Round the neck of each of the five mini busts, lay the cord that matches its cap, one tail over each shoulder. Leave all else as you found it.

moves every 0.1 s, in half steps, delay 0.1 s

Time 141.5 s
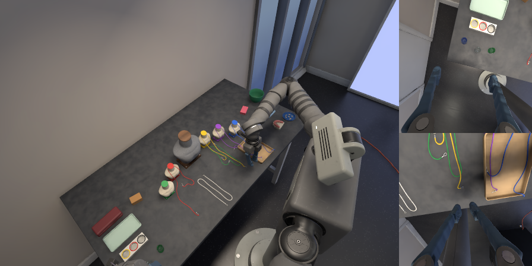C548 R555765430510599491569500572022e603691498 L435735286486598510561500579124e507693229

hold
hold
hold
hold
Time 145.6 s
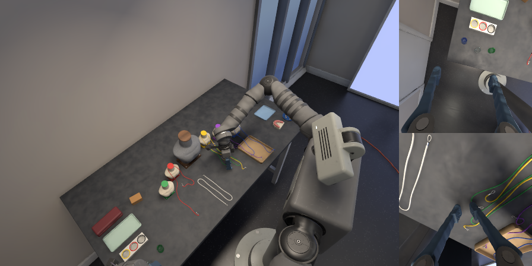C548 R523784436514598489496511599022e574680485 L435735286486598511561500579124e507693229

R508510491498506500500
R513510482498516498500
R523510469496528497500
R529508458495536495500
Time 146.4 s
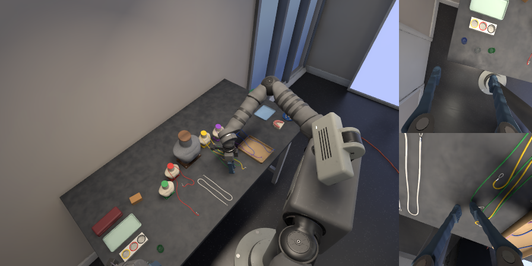C548 R529784428511598483524514596022e578682488 L435735286486598511561500579124e507693229

R539510446493552495500
R539510446493552495500
R539510446491552494500
R539510446491552494500
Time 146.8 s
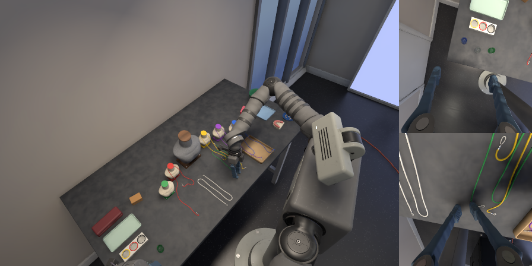C548 R534784420507597478550516585021e581685490 L435735286486598511561500579124e507693229

R539510448491552494500
R539510448491552494500
R539510448491552494500
R539510450491550494500
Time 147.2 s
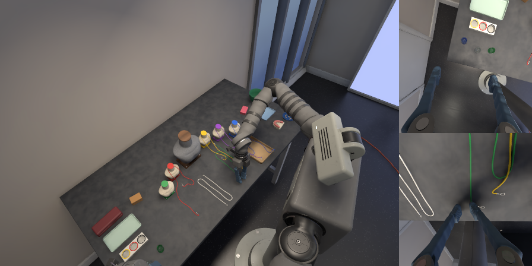C548 R540784412502596473573517567021e584689492 L435735286486598511561500579124e507693229

R538510452491550494500
R536510455491546494500e511530506
R533510463492540497500
R525508470494530497500
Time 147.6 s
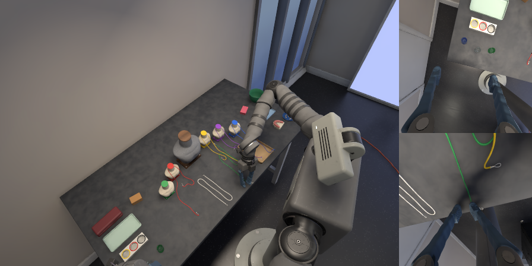C548 R545784405497595470588517544021e586693492 L435735286486598511561500579124e507693229

R520498479
R516488488500504498500
R517488493509490497500
R517488497515480496500
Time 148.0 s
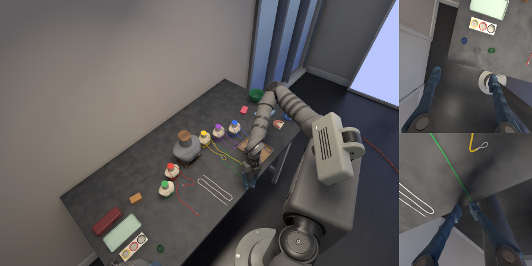C548 R548783402495595470592516536022e585693492 L435735286486598510561500579124e507693229

R518494499521472495500
R522496500525468494500
R525498498525468494500
R523498498523468494500
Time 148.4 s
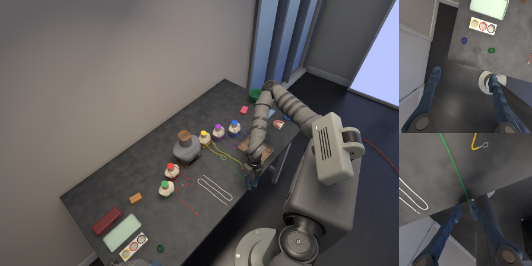C548 R552782401502598483584508553022e574687487 L435735286486598510561500579124e507693229

R520498499519474493500
R516500501515478492500
R510500502
hold
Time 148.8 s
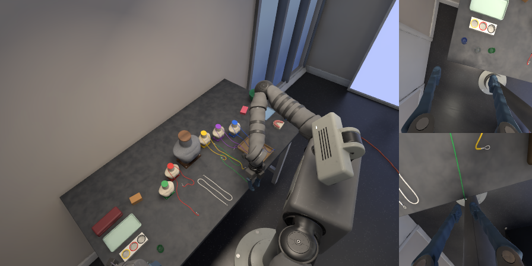C548 R555782401507599492577500564022e566683481 L435735286486598510561500579124e507693229

R502500500502498498500
R500500500
hold
hold
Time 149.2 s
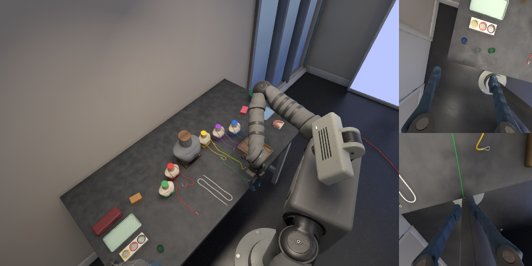C548 R555782401508599493576498565022e565683480 L435735286486598510561500579124e507693229

hold
hold
R500508498500494502500
R503516496500488502500
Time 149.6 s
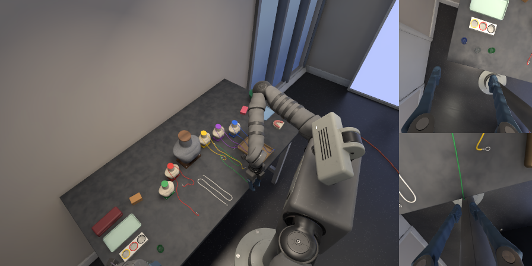C548 R555782401507600494576499565022e565683480 L435735286486598510561500579124e507693229

R503524496500484502500
R503528496500484502500
R502532498
R500532500500494502500
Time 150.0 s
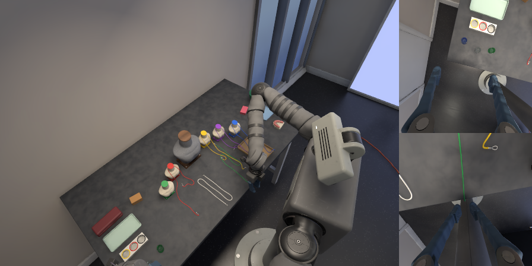C548 R555787401507600494570500572022e563685479 L435735286486598510561500579124e507693229

R495524503
R490512509
hold
R495500505
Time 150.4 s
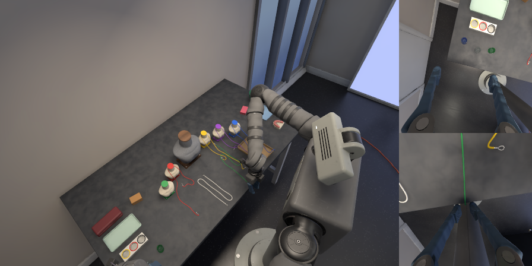C548 R554789401507600494569500572022e563687479 L435735286486598510561500579124e507693229

hold
hold
R500500500500500500478
hold
hold
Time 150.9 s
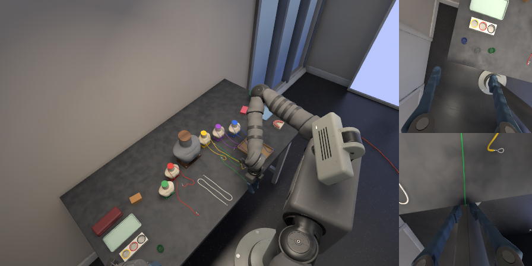C548 R554789402506600494569500572015e563687479 L435735286486598510561500579124e507693229

hold
R500498500
R505484495
R508468491
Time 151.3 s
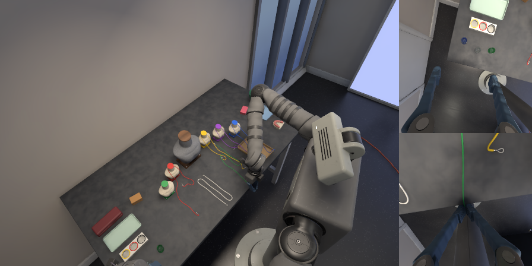C548 R554789402507600494569500572000e563686479 L435735286486598510561500579124e507693229

R508444491
R505432495
R502444498
R502468500
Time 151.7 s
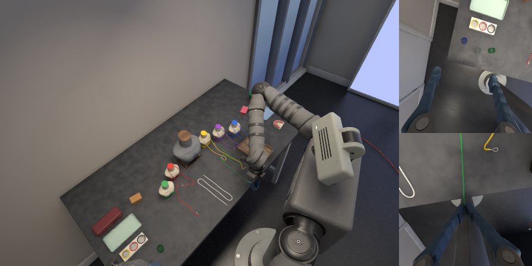C548 R555780400506600494569500572000e565680479 L435735286486598510561500579124e507693229

R502488500
hold
hold
hold
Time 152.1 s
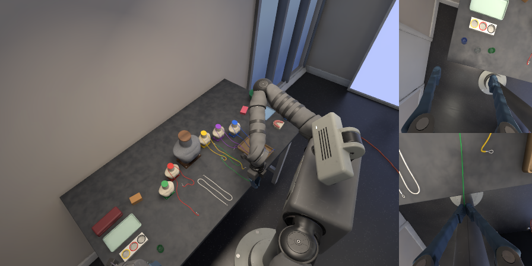C548 R555778400506600494569500572000e566679479 L435735286486598510561500579124e507693229

R495470503
R490440509
R486402512
R483380515
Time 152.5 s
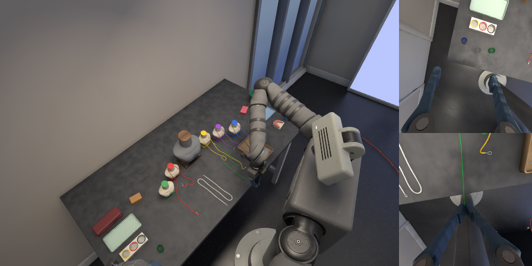C548 R554772401506600494569500572000e569674481 L435735286486598511561500579124e507693229

R481366519503498505500
R478360521509496510500
R478356523515494517500
R476356522521492522500e559388473
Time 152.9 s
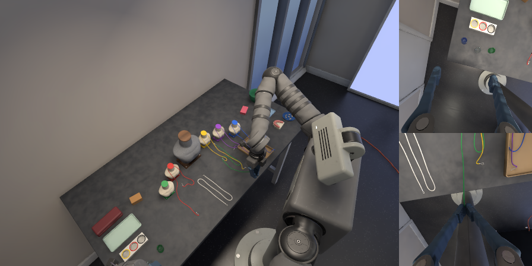C548 R551751404503600496569501573000e579659481 L435735286486598511561500579124e507693229

R474356524524492524500e564390468
R474354524524492526500e569396465
R474354524524492526500e573406464
R474354522524492526500
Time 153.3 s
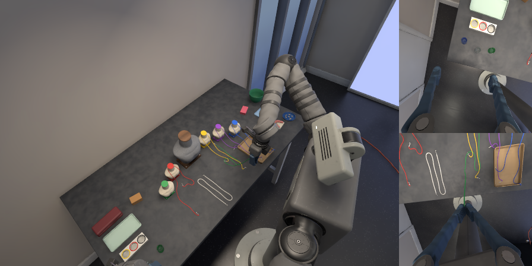C548 R547727408488599509565501576000e590642476 L435735286486598511561500579124e507693229

R474354520526492529500
R473352518524492528500
R475352516524492528500
R475352514521492530500
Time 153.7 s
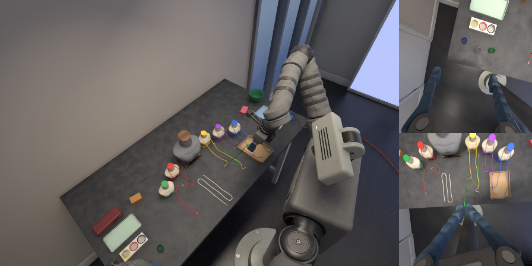C548 R542700412470593522561501579000e602630470 L435735286486598511561500579124e507693229

R476352512521492530500
R476350510521490530500e557466473
R476350508521490530500e540478480
R479352507519490530500e527484484
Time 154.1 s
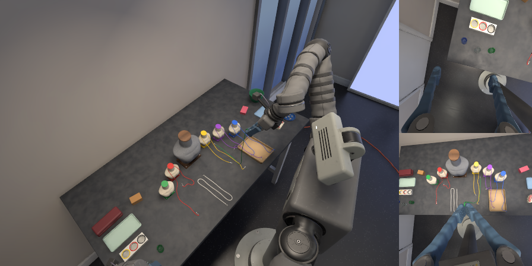C548 R538676414454584529556502583000e612624466 L435735286486598511561500579124e507693229

R479352507519492532500e516488487
R479352507519492532500e517484483
R477350506519492532500e511484482
R475350504519492532500e516480476
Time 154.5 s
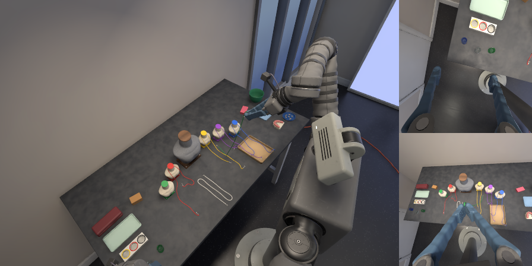C548 R535652415439571535551502586000e615622463 L435735286486598510561500579124e507693229

R468352495521490532500e513476470
R462356484523490534500e496476465
R449366465521490532500e477470454
R436380447519492530500e464466439
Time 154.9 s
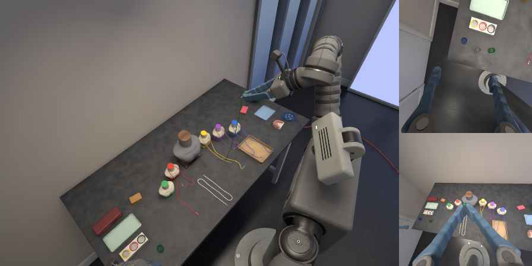C548 R530631413427558538547501588000e615618458 L435735286486598510561500579124e507693229

R423402424513494520500
R416426407508496513500
R412452394
R409474388
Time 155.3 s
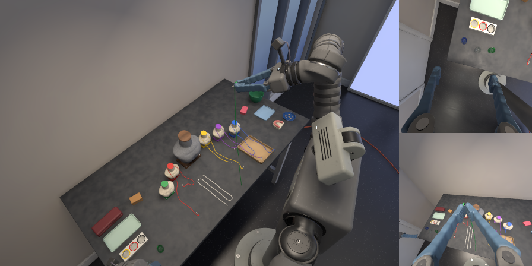C548 R519615402421548539544500590000e606611443 L435735286486598510561500579124e507693229

R412488386
R415496391e422490394
R422498398e427498401
R427500405
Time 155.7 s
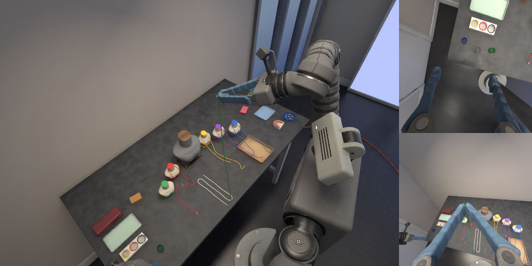C548 R505612384421547539544500590000e594609425 L435735286486598510561500579124e507693229

R434500412
R440500421
R447500428
R452500437
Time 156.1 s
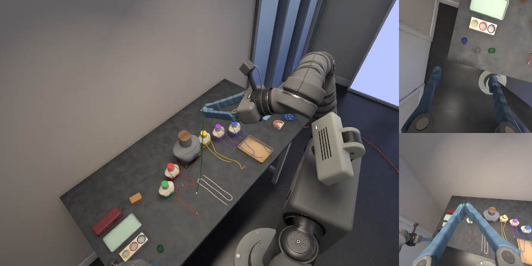C548 R494612370421547539544500590000e586610410 L435735286486598510561500579124e507693229

R459500444
R464500451
R470498461
R477498468
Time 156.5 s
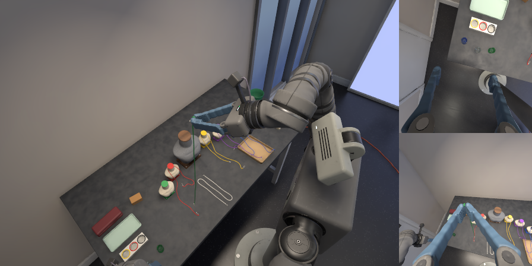C548 R487612361421547539544500590000e581612400 L435735286486598510561500579124e507693229

R485500479
R492500488
R497500495502500502500
hold
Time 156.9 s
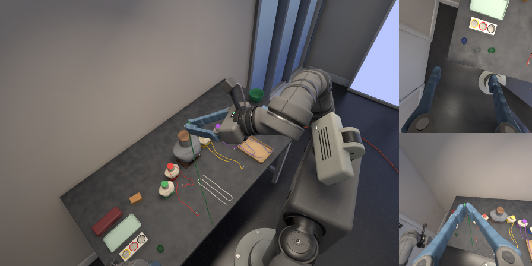C548 R485612357420546539544500590000e580613397 L435735286486598510561500579124e507693229

hold
hold
hold
R500526500497498495500
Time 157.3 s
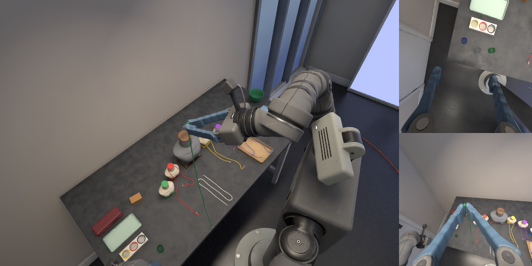C548 R485612357420545539544500590000e580613396 L435735286486598510561500579124e507693229

R500558500495498491500e481506531
R500596500492496485500e468512545
R498622500491496480500e459518550
R498638498491496478500e455524551
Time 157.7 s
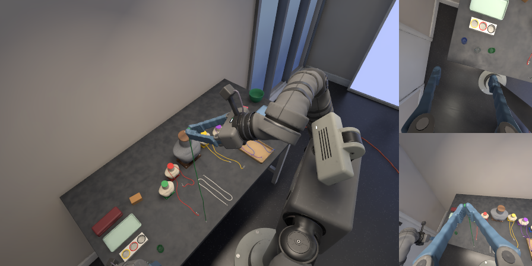C548 R484625357422552536542500591000e576615403 L435735286486598511561500579124e507693229

R500646498490496476500e449530550
R500650498490494474500e445536548
R500650498490494474500e441542547
R500650498490494474500e438548544
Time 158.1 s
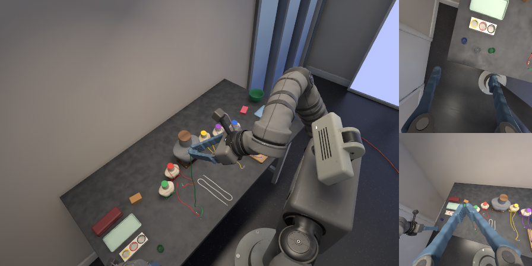C548 R484646357428562532540499592000e567620411 L435735286486598511561500579124e507693229

R502650498490496474500e437554540
R502650498490496474500
R502650498490496474500
R500650498490494474500
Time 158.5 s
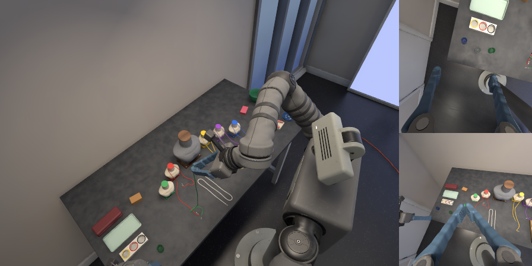C548 R484673357438574526537499593000e557629417 L435735286486598510561500579124e507693229

R500650498490494474500e436576534
R500650498488494474500e436584534
R500650500488496476500e438588532
R498650502490496476500e444590529
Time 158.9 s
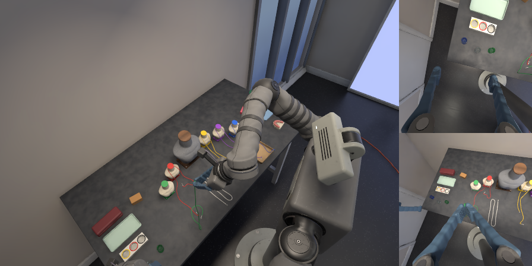C548 R484694356447582520534499594000e547641422 L435735286486598510561500579124e507693229

R495648503491494478500e449592526
R491648505493494483500e453592525
R488646508494494485500e460592524
R486646512496494487500e464594522
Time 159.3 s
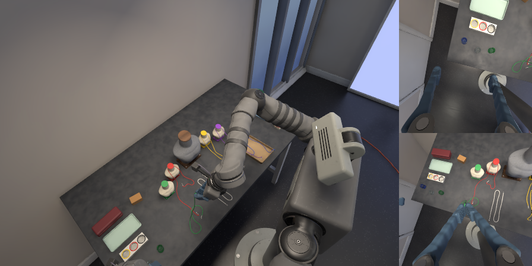C548 R483719357456589515532500595000e539656426 L435735286486598510561500579124e507693229

R481644515496494489500
R469636529496494489500
R454622545495494491500
R432594568497496493500
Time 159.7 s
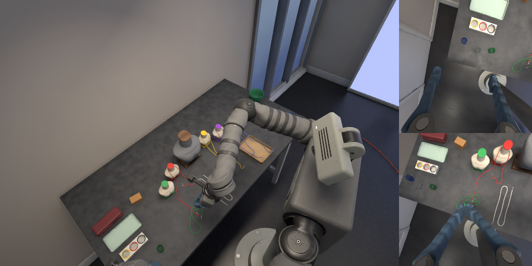C548 R479742360462592512529500596000e535671430 L435735286486598510561500579124e507693229

R417566584e499558542
R405538596e503544541
R402520603e506534537
R399508607e505526529
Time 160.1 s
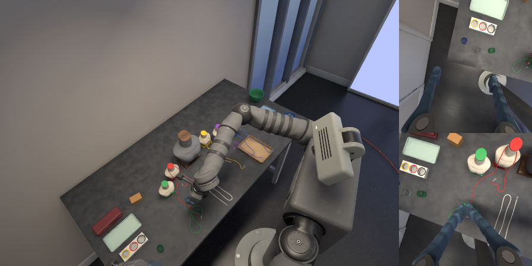C548 R466753374464593510527500596000e535679437 L435735286486598510561500579124e507693229

R399504607e503524521
R400502603
R405504598
R412504589
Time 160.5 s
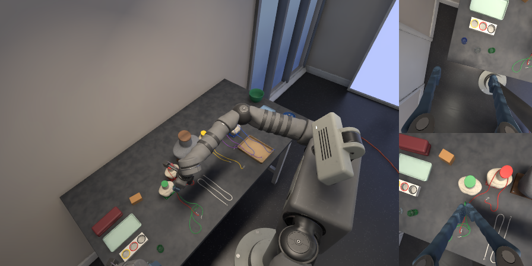C548 R448753393465593510527500596000e535683439 L435735286486598510561500579124e507693229

R419504582
R427512573
R433524560
R439536540
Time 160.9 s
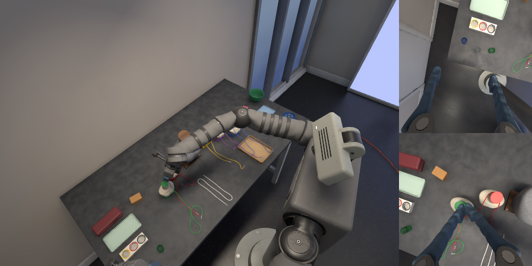C548 R435755405465593510527500596000e533687435 L435735286486598510561500579124e507693229

R444544521
R446540495
R450532469
R460520447
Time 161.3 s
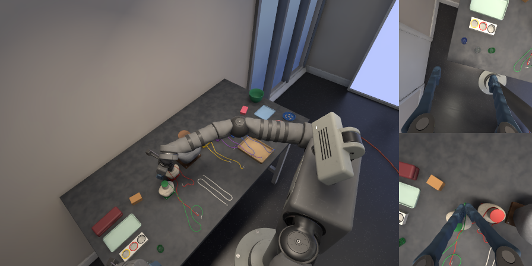C548 R427761407465593510527500596000e530694422 L435735286486598510561500579124e507693229

R475514431e491538393
R494508424e497530433
R511506423
R531502424
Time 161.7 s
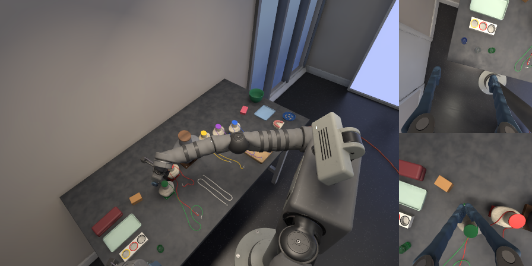C548 R424764395464593510527500596000e529699409 L435735286486598510561500579124e507693229

R553500424
R574504423
R588508421
R595512416e506502548
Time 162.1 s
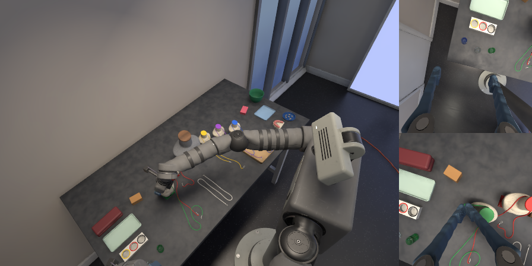C548 R432764384463592511527500596000e529699419 L435735286486598511561500579124e507693229

R597516415
R595518416
R590518420
R588518423
